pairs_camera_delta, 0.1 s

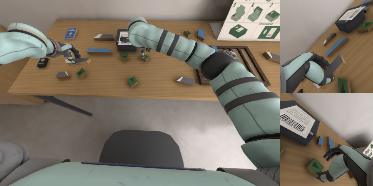R 34 -228 530, 2 41 91, 47 -81 35, 45, tips 13 11 104, 20 68 105, 5 68 105. L -320 -167 474, 1 41 91, 7 91 -41, 21, tips 13 -23 104, 20 -57 105, 5 -56 105. Base. Camera 1240, -1 -41 -91

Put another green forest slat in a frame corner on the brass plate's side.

R: position x=-7 y=+4 z=+8 rotation rx=-0.1 ry=-1.3 rz=-1.9 grip=+1 thumb thumb_x=+0 thumb_y=+0 thumb_z=+0 index index_x=+0 index_y=+0 index_z=+0 middle middle_x=+0 middle_y=+0 middle_z=+0 | L: position x=+0 y=+0 z=+0 rotation rx=+0.0 ry=-0.1 rz=+0.1 grip=-15 thumb thumb_x=+1 thumb_y=-14 thumb_z=-4 index index_x=-1 index_y=+7 index_z=-2 middle middle_x=+0 middle_y=+7 middle_z=-2 | base forward=+0 left=+0 turn_left=+0.0
